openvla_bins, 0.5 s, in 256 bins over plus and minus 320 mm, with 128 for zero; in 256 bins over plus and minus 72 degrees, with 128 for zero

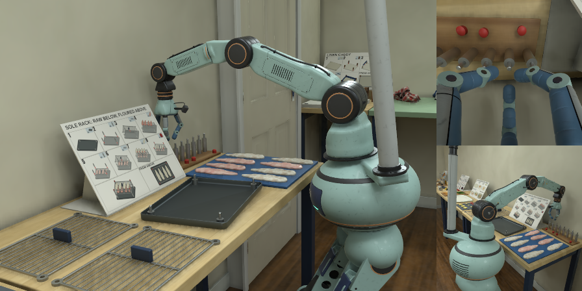R -196 -32 1810, 4 97 22, -87 14 -46, 22, tips 0 -25 144, 14 8 143, -14 8 143. Base. Camera 495, -4 -97 -23

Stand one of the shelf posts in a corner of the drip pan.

129 146 132 128 128 128 50 128 127 129 130 129 130 126 129 130 128 128 128
